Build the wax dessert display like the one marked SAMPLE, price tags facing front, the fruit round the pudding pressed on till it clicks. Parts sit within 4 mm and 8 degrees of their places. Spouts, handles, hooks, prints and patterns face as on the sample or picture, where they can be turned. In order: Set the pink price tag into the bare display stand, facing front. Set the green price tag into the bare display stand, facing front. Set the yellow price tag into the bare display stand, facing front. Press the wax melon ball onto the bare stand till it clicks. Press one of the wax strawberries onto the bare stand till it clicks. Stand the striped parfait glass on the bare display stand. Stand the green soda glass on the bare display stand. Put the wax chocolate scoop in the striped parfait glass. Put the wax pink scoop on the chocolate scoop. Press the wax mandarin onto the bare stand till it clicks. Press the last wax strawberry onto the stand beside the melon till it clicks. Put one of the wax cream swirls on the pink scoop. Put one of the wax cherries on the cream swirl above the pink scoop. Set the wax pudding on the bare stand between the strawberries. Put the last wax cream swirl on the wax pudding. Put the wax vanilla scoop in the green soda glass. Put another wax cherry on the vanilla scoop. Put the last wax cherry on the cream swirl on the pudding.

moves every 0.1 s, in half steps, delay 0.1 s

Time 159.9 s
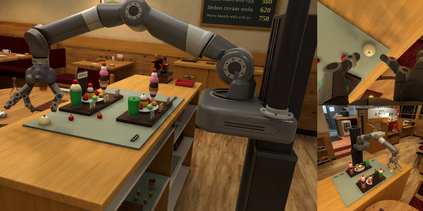C516 R386584513500600500403500478058t500459676i530624657m500539678r470622660e480487502

R502518501
R502532501
R502540501
R502538501
R500530500t500505500m500496500r500503497
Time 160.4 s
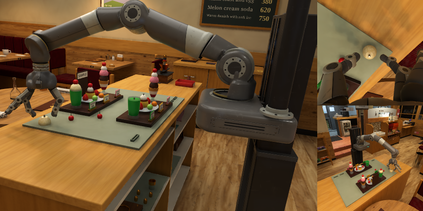C516 R387591514500600500403500478058t500459676i530624657m500539678r470622660e479490502

R500516500m500495500
R500508500t500506500m500495500
Rt500506500m500495500
Rt500506500m500495500
Rt500506500m500495500
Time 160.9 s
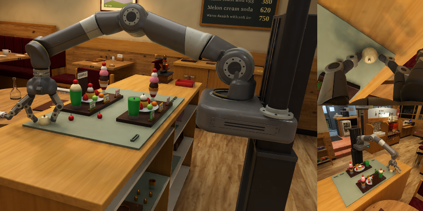C516 R387595514500600500403500478047t500464676i530624657m500534678r470621660e478492502

Rt500506500m500495500
Rt500503499m500497499
Rt500506498i500497503m500491497r500501499
Rt500509497i500494505m500485496r500497503
Rt500510497i500493506m500484496r500493505
R502498501t500510497i500492506m500484496r500492506
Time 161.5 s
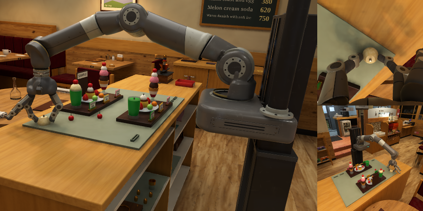C516 R386595514500600500403500478039t500469676i530622659m500531678r470619662e478492502

R504488501i500492506r500492506
R508476503i500492506r500492505
R523460509i500492505r500494504
R543446518i500492505e540430523
R568438528i500492505r500495503
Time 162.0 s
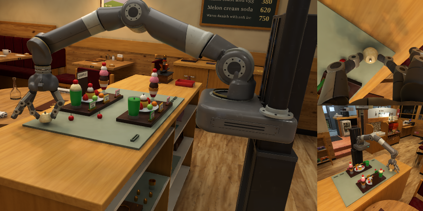C516 R389590515500600500403500478038t500469676i530610668m500530678r470607671e481486503

R588438535i500492505r500496502
R598444537498500499500i500491504
R602450540i500494503r500497501
R605454542i500495502r500496502
R608458542
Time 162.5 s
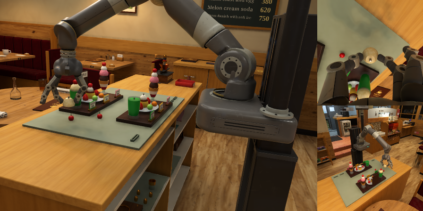C516 R413574524499600500403499478038t500469676i530597675m500530678r470602673e500461510

R608462542r500496502
R609464543
R609468543
R608472544r500498501
R608476544
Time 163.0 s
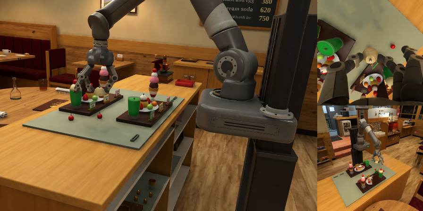C516 R443564536499600500403499477038t500469676i530595676m500530678r470597676e524443510

R609482543
R602490540
R586500534
R560510525
R536518515
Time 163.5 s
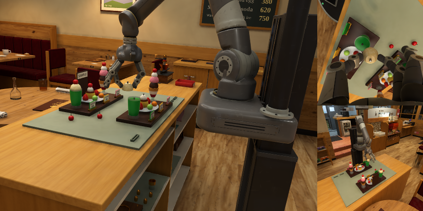C516 R471560547499600500403499477038t500469676i530595676m500530678r470596676e541434505

R514514508
hold
R500500500
hold
hold
hold
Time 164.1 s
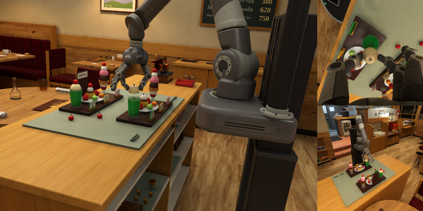C516 R476563549500600499403500478038t500469676i530595676m500530678r470596676e542434506

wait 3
R504502488
R506504475500500503500
R506506470
R507510473
R503512485
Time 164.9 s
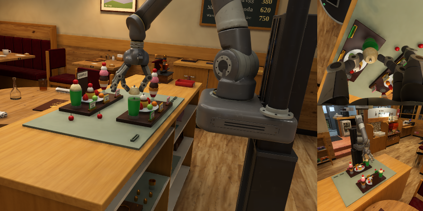C516 R477564544499600500403499478038t500469676i530595676m500530678r470596676e543433504

R502512494
R501514498
R501518498
R500516500
R500512500502500501500
